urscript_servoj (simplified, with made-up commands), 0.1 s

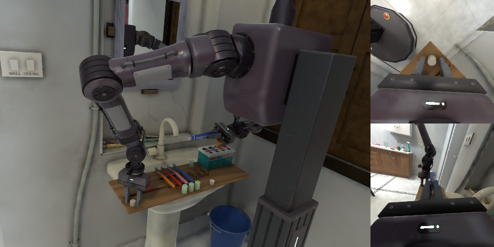R joints 54 58 -117 104 22 43 -151, 324 -32 236, 3 100 0, 96 -3 27, 8. L joints 52 67 -106 102 -40 -23 65, 299 331 25, 0 1 -100, 78 62 0, 36. Torso joints 828. Base. Camera -432 693 623, 75 -58 -31, -58 -81 11
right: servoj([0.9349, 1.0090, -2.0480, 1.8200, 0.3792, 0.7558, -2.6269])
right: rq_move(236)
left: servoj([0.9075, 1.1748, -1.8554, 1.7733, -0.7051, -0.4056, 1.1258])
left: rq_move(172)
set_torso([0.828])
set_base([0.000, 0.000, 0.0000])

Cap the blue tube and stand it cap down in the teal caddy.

right: rq_move(241)
left: rq_move(255)
set_base([0.000, 0.000, -0.0002])
